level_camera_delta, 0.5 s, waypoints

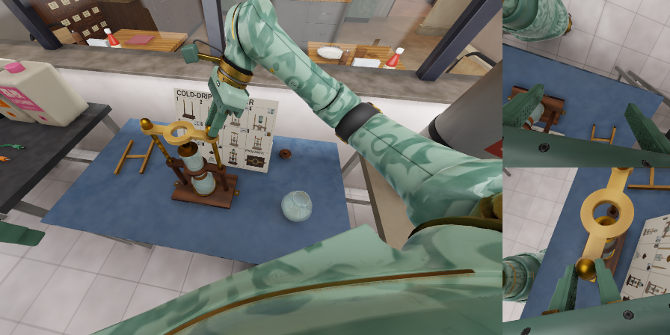R -97 285 315, -47 86 -19, -36 0 93, 25. L -387 263 58, -1 100 1, -100 -1 7, 110. Base. Camera 636, 0 83 56, 100 0 0

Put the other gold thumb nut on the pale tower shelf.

R501499500500500500513 L500500500500500500501 B500500500
